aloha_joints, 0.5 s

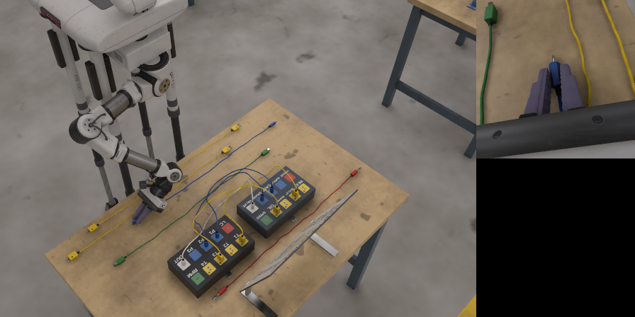R joints 83 100 -132 130 -142 99 150, 509 -342 15, -2 -82 -57, -100 2 0, 14. Torso joints 673. Base. Camera 1511 -815 1649, -45 45 -77, 70 71 1
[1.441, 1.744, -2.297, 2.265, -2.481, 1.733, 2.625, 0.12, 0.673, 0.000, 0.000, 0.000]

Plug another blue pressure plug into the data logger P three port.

[1.443, 1.838, -2.086, 2.274, -2.316, 1.777, 2.638, 0.00, 0.672, 0.000, 0.000, 0.000]
